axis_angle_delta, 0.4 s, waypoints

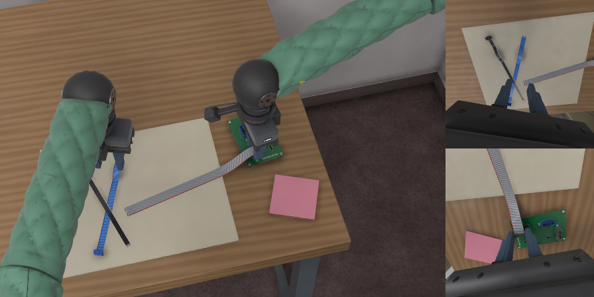R 693 -117 46, 0 0 -100, 90 -44 0, 24. L 845 129 116, 0 -1 -100, -80 -60 1, 32. Camera 163 498 1308, 38 -38 -84, -73 -69 -2

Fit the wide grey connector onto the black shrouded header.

right position: 0.8 -0.2 -0.4; rotation: 0.08 -0.48 -0.88 0.1; gripper: 0.0
